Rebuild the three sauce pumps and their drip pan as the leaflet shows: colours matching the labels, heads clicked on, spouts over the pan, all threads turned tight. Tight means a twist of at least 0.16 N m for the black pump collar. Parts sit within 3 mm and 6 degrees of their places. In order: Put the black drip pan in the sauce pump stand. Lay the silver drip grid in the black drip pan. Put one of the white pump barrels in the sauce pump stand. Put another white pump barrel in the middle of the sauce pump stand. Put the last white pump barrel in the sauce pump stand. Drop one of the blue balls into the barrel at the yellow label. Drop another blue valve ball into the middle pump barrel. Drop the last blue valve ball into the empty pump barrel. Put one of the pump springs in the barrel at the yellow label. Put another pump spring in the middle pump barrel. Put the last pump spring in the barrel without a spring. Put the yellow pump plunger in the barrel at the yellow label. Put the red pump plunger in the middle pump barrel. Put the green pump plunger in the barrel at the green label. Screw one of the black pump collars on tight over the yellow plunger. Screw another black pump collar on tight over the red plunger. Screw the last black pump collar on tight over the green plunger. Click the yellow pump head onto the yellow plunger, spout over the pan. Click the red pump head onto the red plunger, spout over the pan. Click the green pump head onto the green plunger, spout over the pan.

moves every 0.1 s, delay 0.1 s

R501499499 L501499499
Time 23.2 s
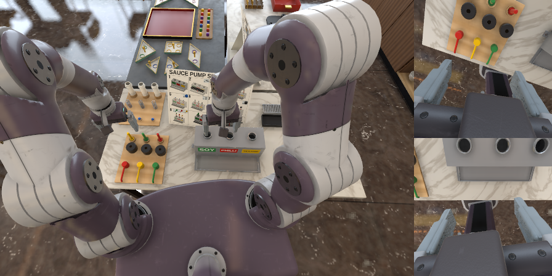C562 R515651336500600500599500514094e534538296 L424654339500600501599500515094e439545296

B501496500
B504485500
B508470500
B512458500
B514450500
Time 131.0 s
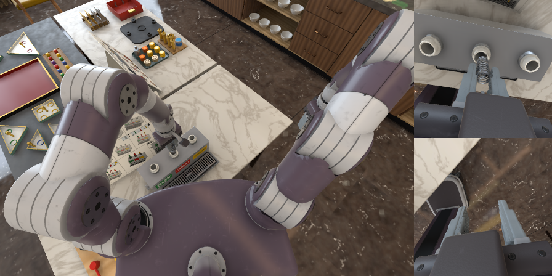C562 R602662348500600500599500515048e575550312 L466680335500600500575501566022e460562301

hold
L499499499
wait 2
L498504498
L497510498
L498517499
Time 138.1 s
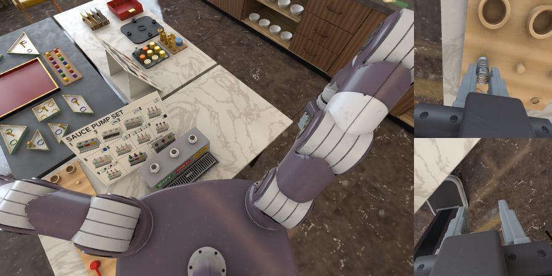C562 R602662348500600500599500515048e577550313 L322714284499600500575500566022e377616273

L527480506
L542482511
L554483514500501499500
L561482515
L563482515
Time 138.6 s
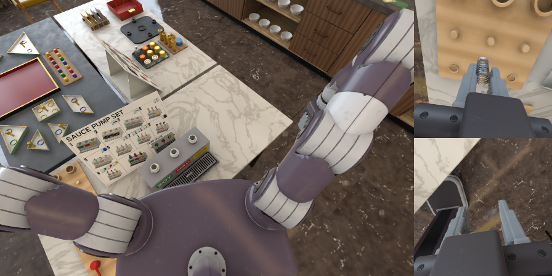C562 R602662348500600500599500515048e576550313 L345704290498600500575501566022e386592278

L563483515
L562483515
L562483515
L562483515
L563483515
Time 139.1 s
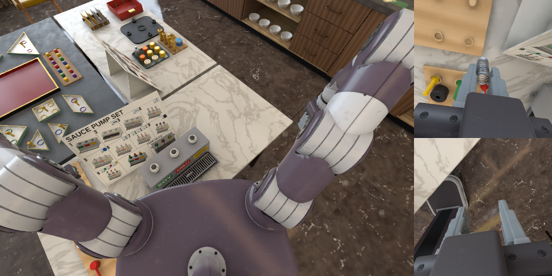C562 R602662348500600500599500515048e576550313 L375696299498600500575501566022e399577285

L562483515
L562483515
L562483515
L561483514
L562484514
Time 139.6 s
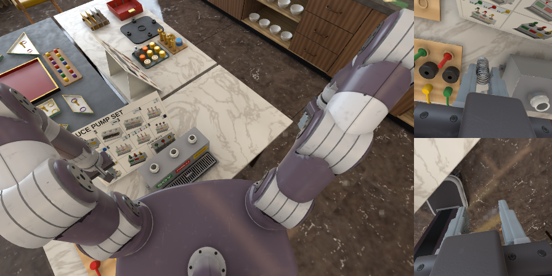C562 R602662348500600500599500515048e576550313 L412686309498600500575502566022e425562293

L562486515
L559488515500500498500
L554491513
L542495510
L528498506
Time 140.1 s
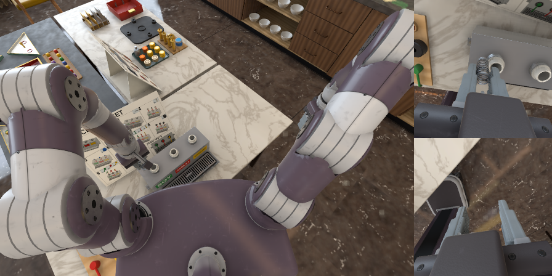C562 R602662348500600500599500515048e575550313 L442680316499600500575501566022e446557296

L515499503
L505499501
hold
hold
hold
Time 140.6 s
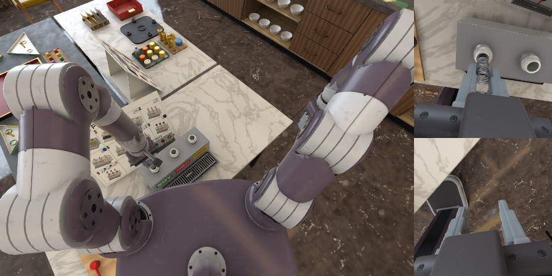C562 R602662348500600500599500515048e576550313 L446680318500600500575500566022e448557296

hold
L500504499
L501510499
L500517499
L499521499
L500520498
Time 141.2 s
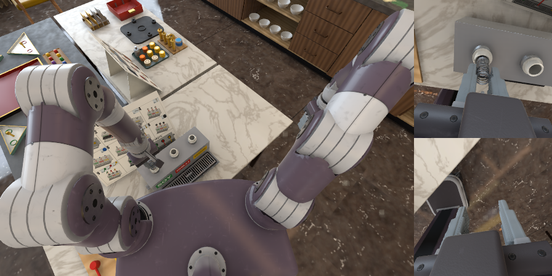C562 R602662348500600500599500515048e576550313 L446685318500600499575500566022e448560300

L500515499
L500509499
L500504498
hold
hold
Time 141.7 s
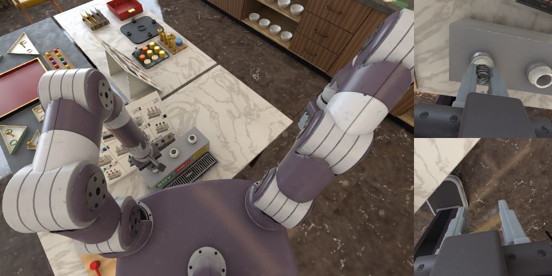C562 R602662348500600500599500515048e576550313 L447692318500600500575500566022e448567304

hold
L500500499500500500512
hold
hold
L499495499
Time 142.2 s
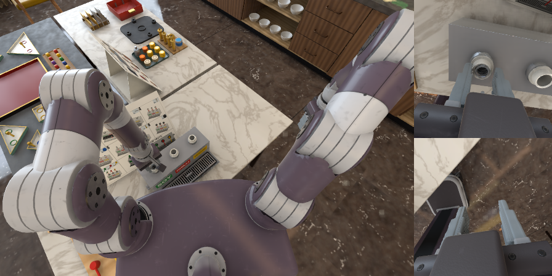C562 R602662348500600500599500515048e576550313 L447693318500600500575500566034e448567304

L498488499
L495486497
L490489495
L479496489
L466502484
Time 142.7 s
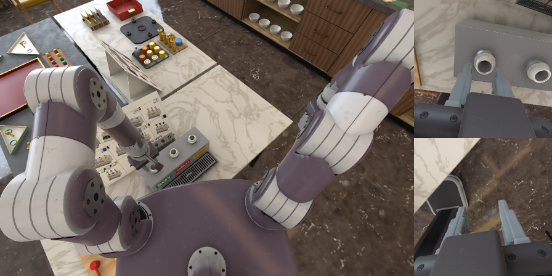C562 R602662348500600500599500515048e576550313 L443687316500600500575500566034e444562300

L455507477
L447511470
L445512466
L446511465
L446509463
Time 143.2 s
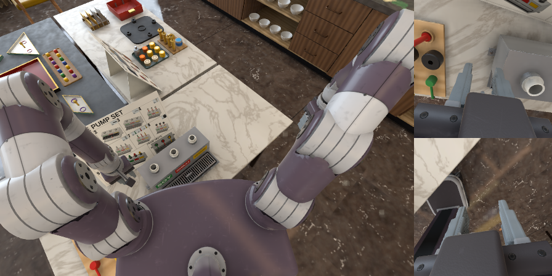C562 R602662348500600500599500515048e576550313 L417693300501600500575499566034e418567294

L447509461
L448510459
L448510458499500501500
L449510456
L451511454
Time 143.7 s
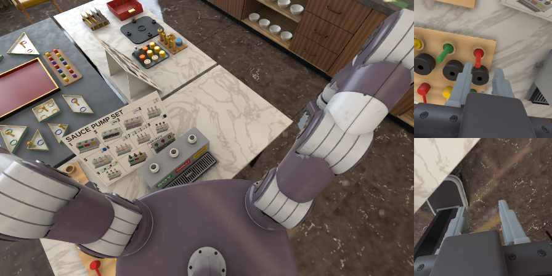C562 R602662348500600500599500515048e576550313 L390700278501600500575499566034e393574273

L457510458
L466507465
L471505471
L477504477
L483503484
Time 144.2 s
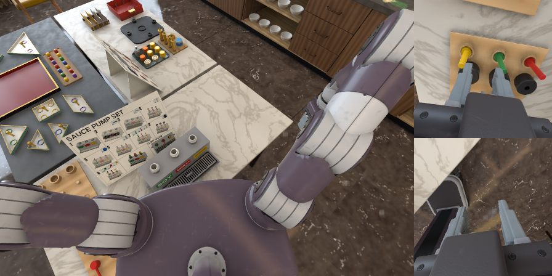C562 R602662349500600500599500515048e576550313 L372705258501600500575500566034e380579258

L489501491500500501500
L495499497
hold
hold
hold
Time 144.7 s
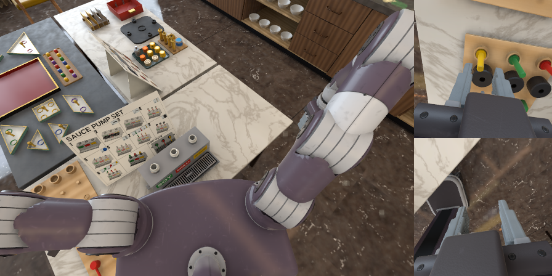C562 R602662348500600500599500515048e576550313 L369706254500600499575501566034e378580256

hold
L500504498500500500496
L500509496
L500514496
L500517498
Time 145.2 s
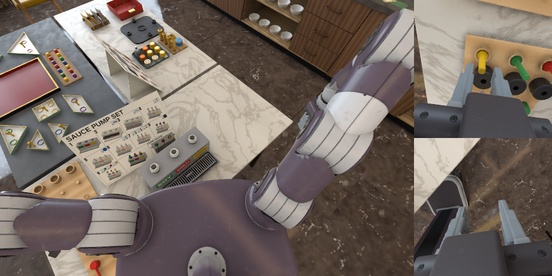C562 R602662348500600500599500515048e576550313 L368710253500600500575500566030e377584255

L500516499
L500511500
hold
L500500500
hold
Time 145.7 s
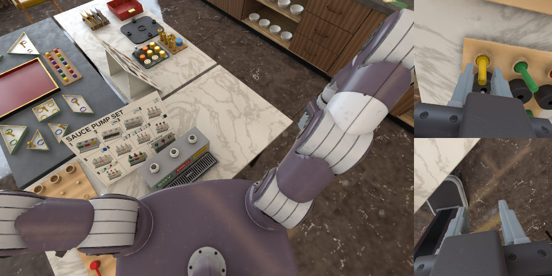C562 R602662348500600500599500515048e576550313 L368715253499600499575501566030e378589255

hold
L500499499500500500479
hold
hold
hold
L500498500
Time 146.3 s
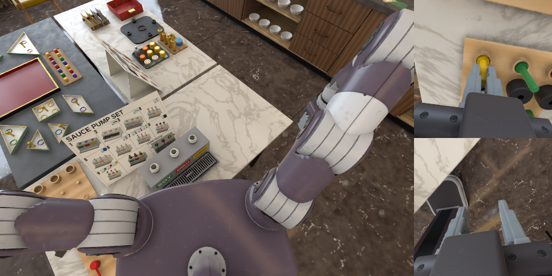C562 R602662348500600500599500515048e576550313 L368715253500600499575501566011e378589255

L500492500
L501484500
L502477501
L503473502
L505471503
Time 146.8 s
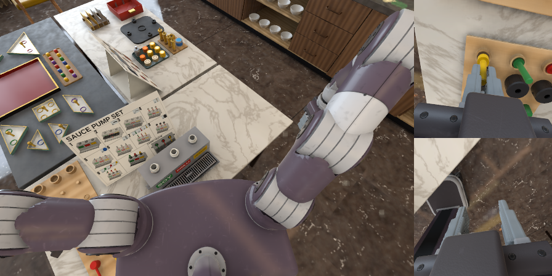C562 R602662348500600500599500515048e576550313 L368707254499600499575501566011e379580255

L512470510
L520468519
L522475522
Re500499500 L522488520e514488517
Re500499500 L521496517e515496515
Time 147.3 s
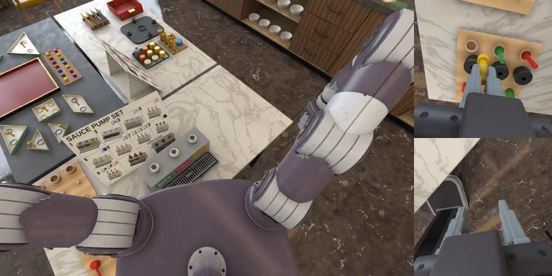C562 R602662348500600500599500515048e576550313 L374693261499600499575501566011e386567261

L520497516
L520496516
L528494523
L541490535
L549488542
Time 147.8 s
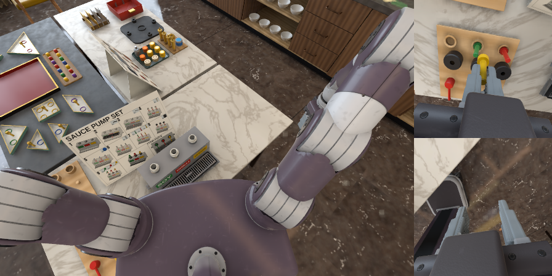C562 R602662349500600500599500515048e576550313 L388689274499600499575501566011e402562275

L552488542
L553488540
L553489539
L553490538
Re500499500 L553491537e541492525
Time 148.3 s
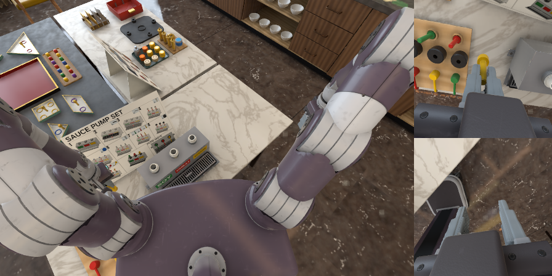C562 R602662348500600500599500515048e576550313 L415681299499600499575502566011e428555289

L551493534500500499500
L549493532
L547495533
L549498534501500499500
L551500536
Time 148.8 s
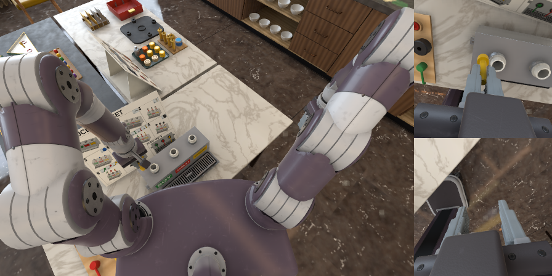C562 R602662348500600500599500515048e576550313 L442677319498600499575503566011e448554299

L553500539
L554500540
L554500540
L551500538
L546500535
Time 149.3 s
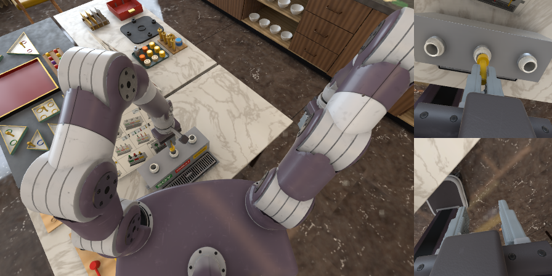C562 R602662348500600500599500515048e576550313 L471677341498600499575503566011e466561308

L535500528
L523500518
L512499509
hold
hold
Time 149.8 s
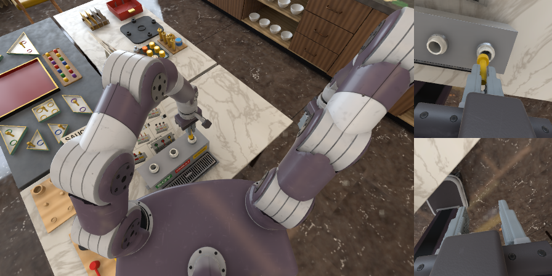C562 R601662348500600500599500515048e575550312 L485677352499600499575502566011e472565312

hold
hold
hold
hold
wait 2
L499505500501500500500
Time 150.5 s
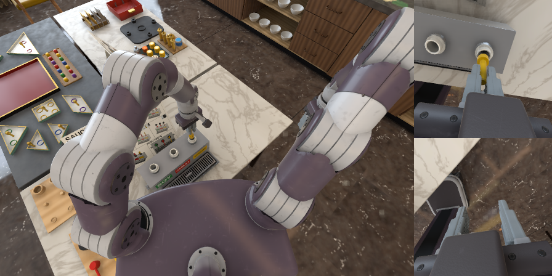C562 R601662348500600500599500515048e576550313 L485677352499600499575501566011e472565312

L499512500
L499518499
L500522499
L500520499
L499514498
